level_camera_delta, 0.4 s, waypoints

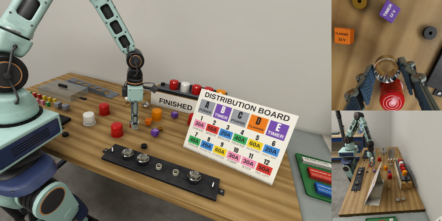R -103 487 742, -1 100 0, 21 0 -98, 45. Base. Camera 558, 4 49 87, 100 -8 0

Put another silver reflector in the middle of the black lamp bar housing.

R598501371500500500495 B500500500
